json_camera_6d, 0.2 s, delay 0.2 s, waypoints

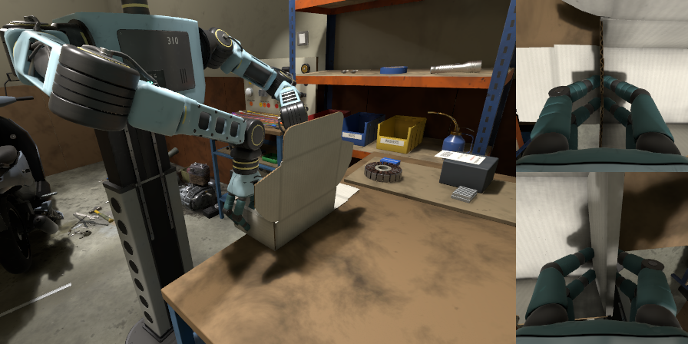R -28 122 684, 0 94 34, -73 23 -64, 15, tips 18 -17 129, 19 14 128, -19 14 128, -19 -16 129. L 156 55 798, 26 95 16, -72 30 -62, 0, tips 17 7 131, 19 -7 129, -19 -7 129, -19 7 129. Base. Camera 1257, -6 -92 -39
{"right": {"position": [-0.028, 0.122, 0.684], "rotation": [0.679, 0.250, -0.691, -0.735, 0.232, -0.638], "gripper": 0.015, "thumb": [0.018, -0.017, 0.129], "index": [0.019, 0.014, 0.128], "middle": [-0.019, 0.014, 0.128], "ring": [-0.019, -0.016, 0.129]}, "left": {"position": [0.156, 0.055, 0.798], "rotation": [0.638, -0.048, -0.769, -0.724, 0.301, -0.620], "gripper": 0.000, "thumb": [0.017, 0.007, 0.131], "index": [0.019, -0.007, 0.129], "middle": [-0.019, -0.007, 0.129], "ring": [-0.019, 0.007, 0.129]}, "base": [0.000, 0.000, 0.000]}

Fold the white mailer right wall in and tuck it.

{"right": {"position": [-0.029, 0.123, 0.683], "rotation": [0.679, 0.246, -0.692, -0.715, 0.437, -0.546], "gripper": 0.000, "thumb": [0.018, -0.006, 0.125], "index": [0.019, 0.000, 0.123], "middle": [-0.019, 0.000, 0.123], "ring": [-0.019, 0.003, 0.120]}, "left": {"position": [0.157, 0.056, 0.798], "rotation": [0.634, -0.048, -0.772, -0.726, 0.306, -0.616], "gripper": 0.000, "thumb": [0.017, -0.003, 0.127], "index": [0.019, 0.007, 0.122], "middle": [-0.019, 0.011, 0.119], "ring": [-0.019, -0.011, 0.119]}, "base": [0.000, 0.000, 0.001]}
